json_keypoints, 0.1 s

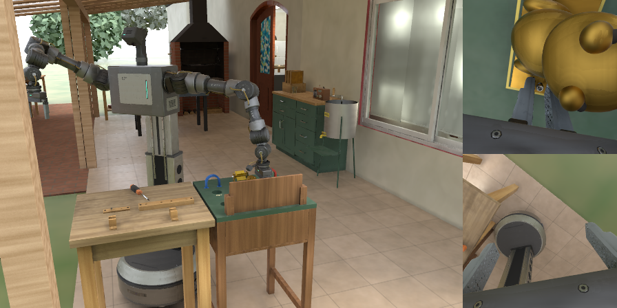R 500 -332 404, 0 0 -100, 0 -100 0, 110. L 133 741 19, 0 0 -100, -77 -64 0, 14. Base. Camera 1910 1307 747, -89 -37 -28, -38 92 -1
{"right": {"points": [500.5, -332.3, 524.2, 500.4, -267.3, 404.2, 500.4, -397.3, 404.2]}, "left": {"points": [132.4, 741.6, 139.1, 119.5, 730.3, 19.1, 145.6, 752.2, 19.1]}, "base": [0.0, 0.0, 0.000]}

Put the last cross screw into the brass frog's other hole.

{"right": {"points": [500.3, -332.4, 524.2, 500.3, -267.4, 404.2, 500.2, -397.4, 404.2]}, "left": {"points": [132.6, 740.8, 174.0, 119.8, 729.4, 54.0, 145.9, 751.3, 54.0]}}
